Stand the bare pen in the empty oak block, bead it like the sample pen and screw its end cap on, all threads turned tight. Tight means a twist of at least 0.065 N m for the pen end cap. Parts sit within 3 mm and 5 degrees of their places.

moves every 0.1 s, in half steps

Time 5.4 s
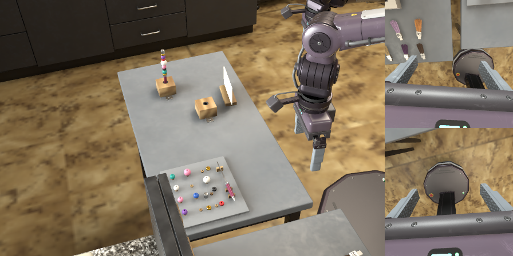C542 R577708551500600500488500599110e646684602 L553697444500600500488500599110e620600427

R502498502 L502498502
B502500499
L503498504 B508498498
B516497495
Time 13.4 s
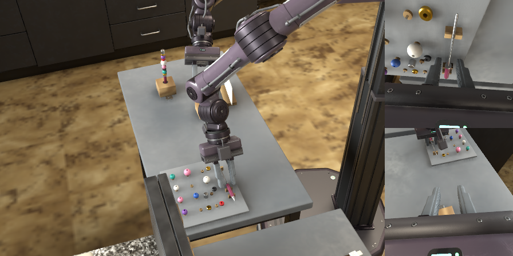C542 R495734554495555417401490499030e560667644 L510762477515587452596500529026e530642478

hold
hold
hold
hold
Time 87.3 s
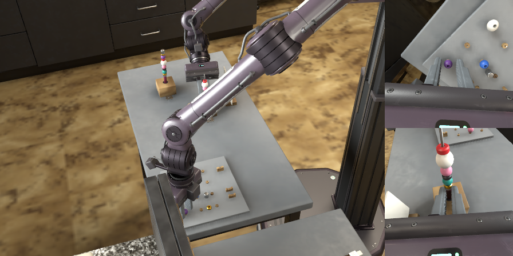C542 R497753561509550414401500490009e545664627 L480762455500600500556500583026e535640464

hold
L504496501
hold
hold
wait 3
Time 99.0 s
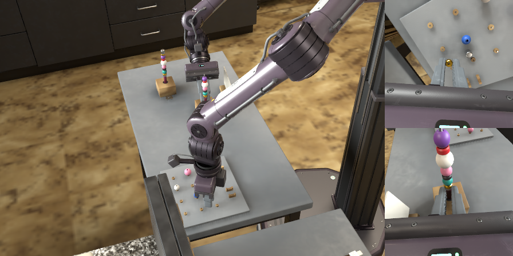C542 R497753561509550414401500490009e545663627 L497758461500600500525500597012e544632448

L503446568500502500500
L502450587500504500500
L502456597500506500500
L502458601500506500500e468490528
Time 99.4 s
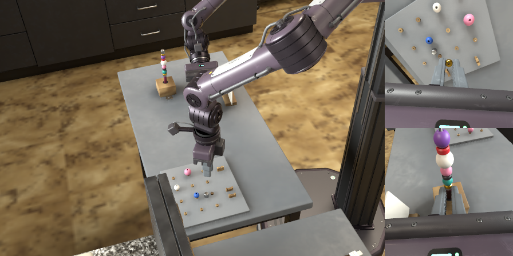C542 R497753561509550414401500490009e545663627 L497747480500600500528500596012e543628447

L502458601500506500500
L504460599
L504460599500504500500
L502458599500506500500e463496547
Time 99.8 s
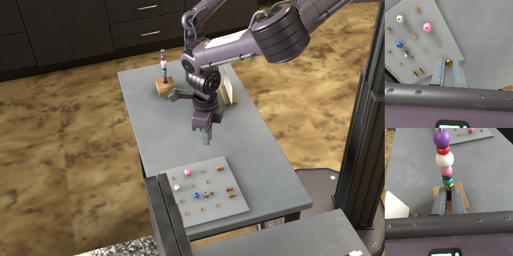C542 R497753561509550414401500490009e545664627 L497739502500600500531500595012e536626454

L502458601500506500500e460492553
L502458601500504500500e461496559
L504460599500504500500e465500560
L502460597500506500500e466496564
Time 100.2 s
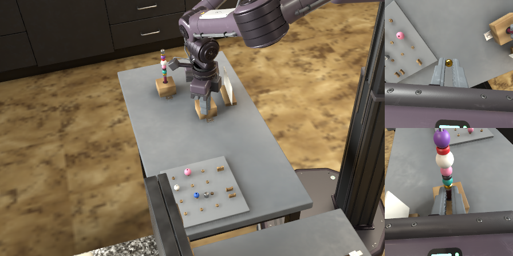C542 R497753561509550414401500490009e545663627 L497729524499600500535500594012e528625465

L502460597e469494568
L502460601502504500500e470494576
L504464601500506500500
L504472597500506500500
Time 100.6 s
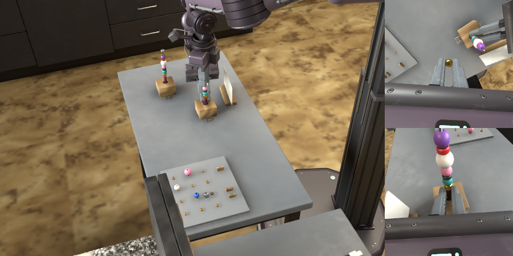C542 R497753561509550414401500490009e545664628 L497721547500600500539500592012e522623481

L503480591500504500500
L503488570500502500500
L503492546
L504496522502502500500
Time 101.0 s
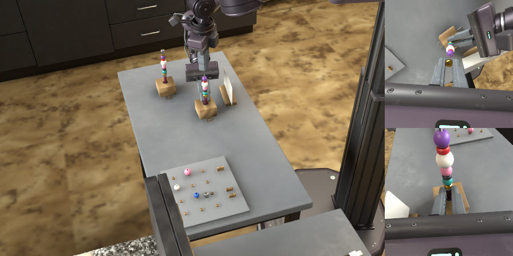C542 R497753561509549414401500490009e545664627 L497719561500600500540500592012e520624496

hold
hold
hold
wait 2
L502500498
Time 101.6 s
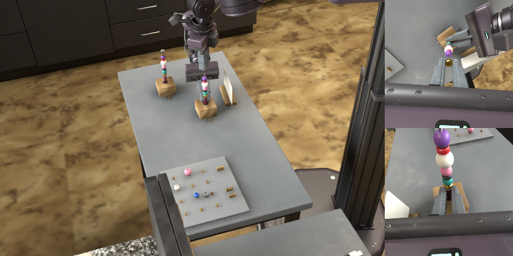C542 R497753561509550414401500490009e545664628 L497719561500600500541500591012e520624496

L501500496
hold
hold
hold
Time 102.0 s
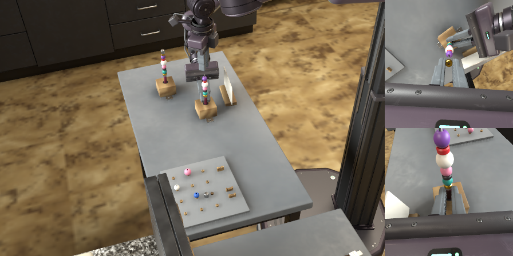C542 R497753561509550414401500490009e545664628 L497719561500600500541500591012e520624496

L504510499
L506520499
L504522499
L502518498e501504508
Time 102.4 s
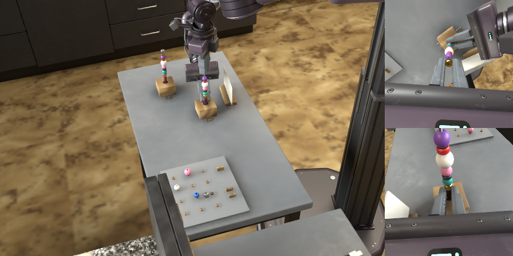C542 R497753561509550414401500490009e545664628 L497724561500600500541500591012e520626496

L504514497
L502510500
hold
hold
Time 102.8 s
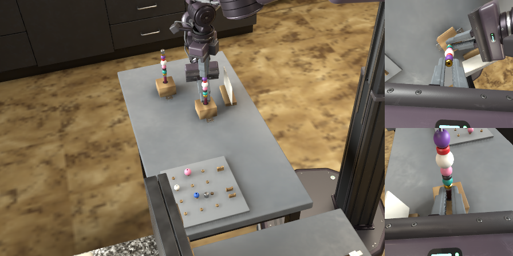C542 R497753561509550414401500490009e545664627 L497726561500600500541500591012e520626497

hold
L504504499
L504510499500500500511
L502508500
hold
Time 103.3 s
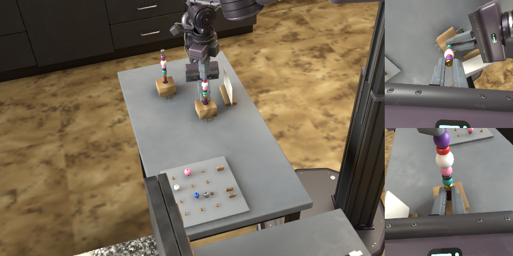C542 R497753561509550414401500490009e545664627 L497727561500600500541500591012e521627498

hold
hold
hold
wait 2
L502482489
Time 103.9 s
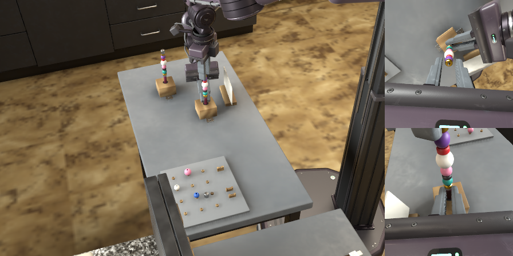C542 R497753561509550414401500490009e545664627 L497727561500600500541500591023e521627498

L502468475500496502500
L501480445500488502500
L502500415500478500500
L502514400500474498500e515500420
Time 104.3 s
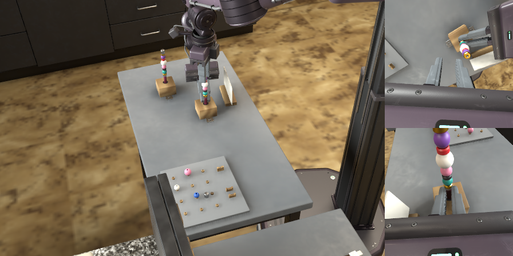C542 R497753561509549414401500490009e545664627 L497724549500600500532500595023e522626486

L499522397500474500500e520500424
L500528399500474500500
L502534400500474500500
L500534401500474500500
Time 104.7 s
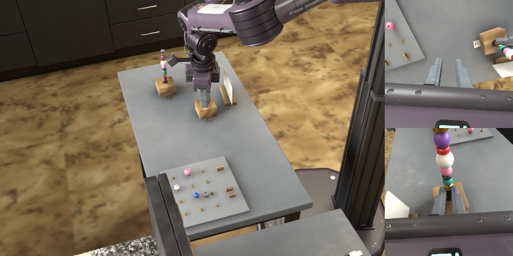C542 R497753561509550414401500490009e545663627 L497730527500600500512500599023e528627468

L500534401500474500500
L500536403500474500500e531506452
L500536401500472500500e528502459
L498534403500472500500
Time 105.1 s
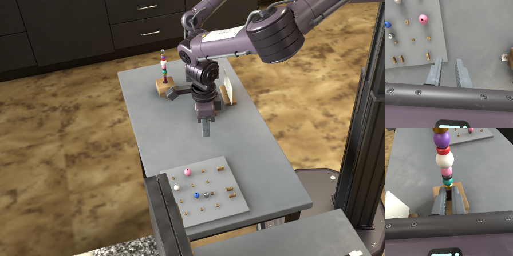C542 R497753561509550414401500490009e545664627 L496739504500600500491500600023e535628456

L500534403500474500500
L500534403500474500500
L498534403498474500500
L499534407498474502500
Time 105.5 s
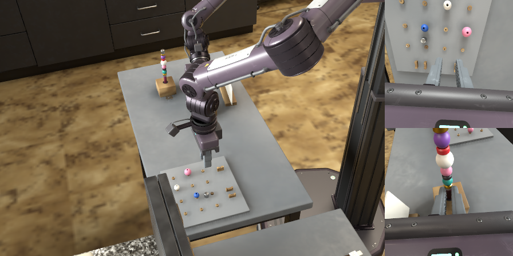C542 R497753561509550414401500490009e545664627 L495747482500600500471500596023e543630448

L501534417500476502500e514506490
L503534445500482500500e503512504
L500530474500488500500
L503518493498494500500
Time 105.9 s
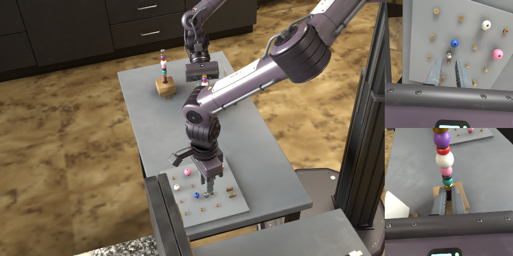C542 R497753561509550414401500490009e545664627 L495755469500600501457500590023e545633447

hold
hold
hold
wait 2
L500498502
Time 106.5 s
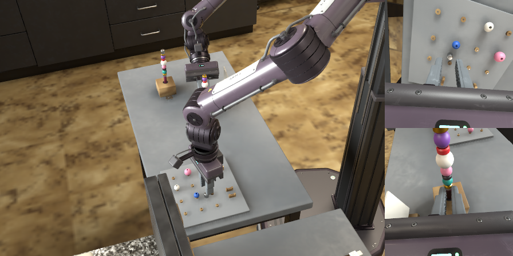C542 R497753561509550414401500490009e545664627 L495755469500600500457500590023e545634447

hold
L501496504
hold
L502498502
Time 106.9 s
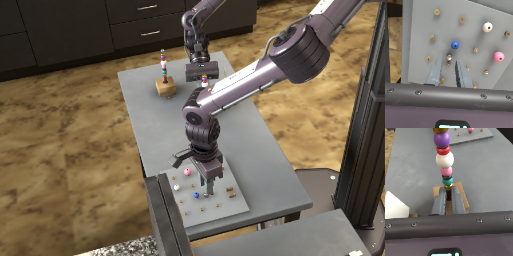C542 R497753561509550414401500490009e545664627 L495755469500600500457500590023e545634448

hold
L502506502
L502520502
L502530502
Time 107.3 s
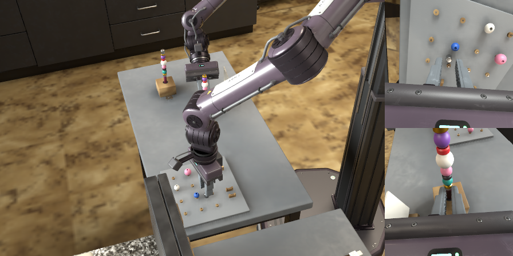C542 R497753561509550414401500490009e545664627 L495759469500600500457500590023e545635449

L504532501
L502524502
hold
hold
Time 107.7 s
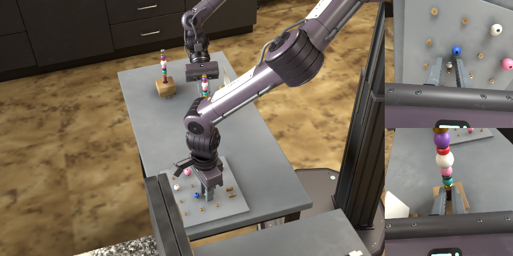C542 R497753561509550414401500490009e545664627 L495763469500600500457500590023e544639452

L502498502500500500477
hold
L502498502
hold
hold
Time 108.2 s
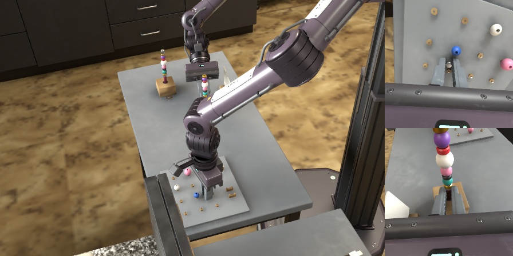C542 R497753561509550414401500490009e545664627 L495763469500600500457500590012e544639452

hold
hold
hold
L502476502
L502454510
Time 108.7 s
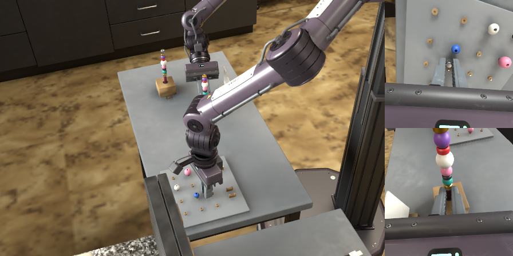C542 R497753561509550414401500490009e545664627 L495760469500600500457500590011e544638451

L502446538500508500500e494470491
L505444568500520500500e482472503
L506446588500526500500e480480511
L506452596500526500500e473488523
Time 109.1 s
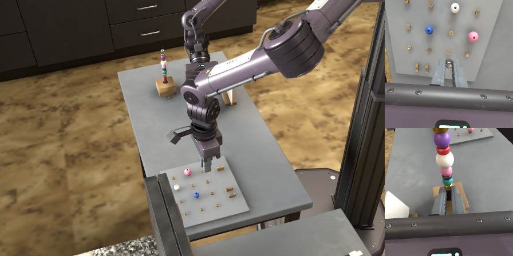C542 R497753561509550414401500490009e545664627 L496748485500600500471500596011e543631449

L504454601500526500500e467490532
L504452601500528500500e462488539
L506452600500528498500
L506454598500526498500
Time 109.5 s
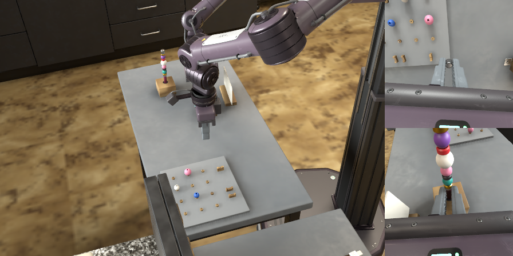C542 R497753561509550414401500490009e545664627 L496738507500600500491500600011e535628456

L504454599500528500500
L504454599500528500500
L504454599500526500500e462486565
L506454598500526500500e463482571
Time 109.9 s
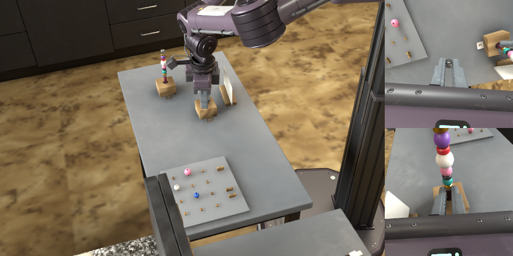C542 R497753561509550414401500490009e545664627 L496728529500600500513500599011e527626468

L504454601500528500500
L504458601500528500500
L506468598500526500500
L505476592500524500500
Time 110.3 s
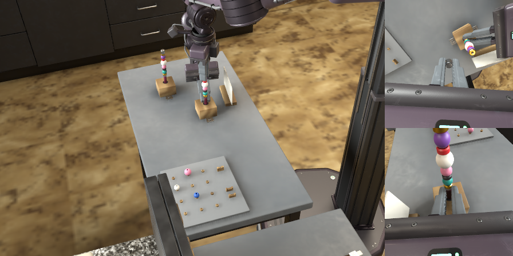C542 R497753561509550414401500490009e545663627 L497720552500600500533500594011e521624485

L504486572500518500500
L504492548502512502500e494494548
L504496524502508502500
hold
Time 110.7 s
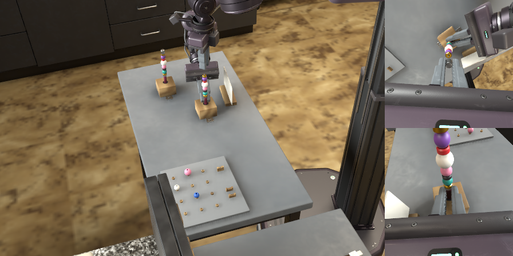C542 R497753561509550414401500490009e545664627 L497718561500600500541500591011e520623496

hold
L502500498
hold
L502504500
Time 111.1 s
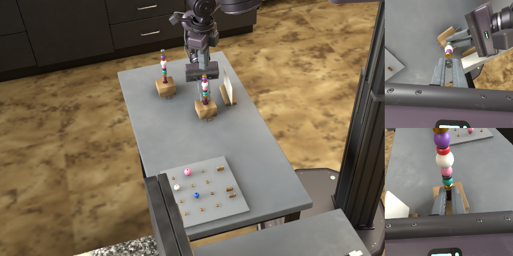C542 R497753561509550414401500490009e545664627 L497719561500600500541500591011e520623496

L502516500
L504522499
L504520499
L502514498
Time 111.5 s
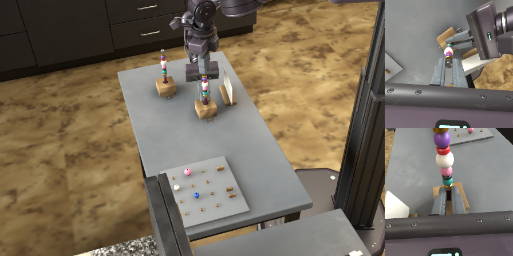C542 R497753561509550414401500490009e545664627 L497723561500600500541500591011e520625497

L502512498
L504508499
hold
hold
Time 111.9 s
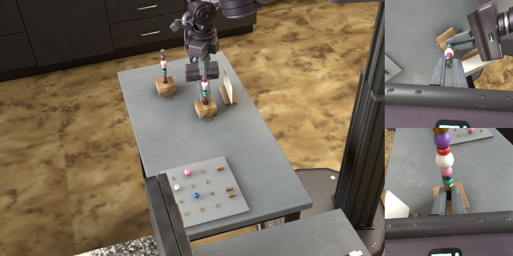C542 R497753561509550414401500490009e545664627 L497725561500600500541500591011e520626497

hold
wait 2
L503500495
hold
hold
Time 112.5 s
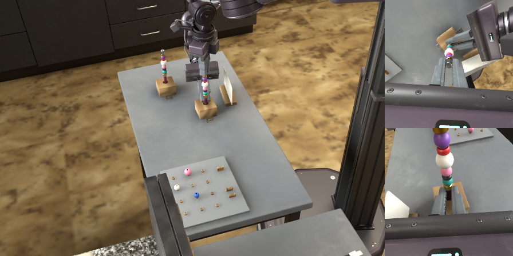C542 R497753561509550414401500490009e545664627 L497725561499600501541500591011e520626497

hold
L502500498498544500500
L502500498498590500500e494474515
L502500498498604500500
